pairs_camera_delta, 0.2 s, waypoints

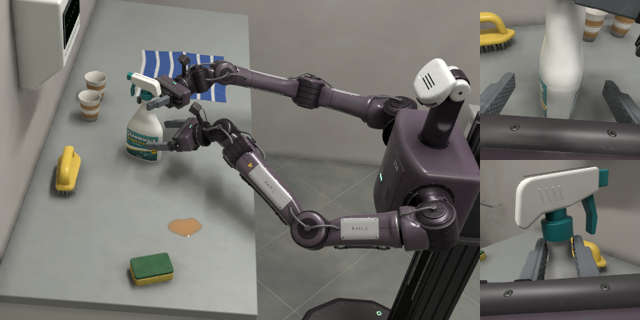R -261 -159 1848, -67 38 -63, -73 -49 47, 30. L -228 -71 1899, -91 0 42, 35 -55 76, 107. Camera 1249, 13 -77 -62

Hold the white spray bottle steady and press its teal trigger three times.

R: position x=-1 y=+2 z=+1 rotation rx=+0.2 ry=+0.1 rz=-0.1 grip=-4 | L: position x=-23 y=+0 z=+10 rotation rx=+0.4 ry=-0.5 rz=-0.1 grip=-4
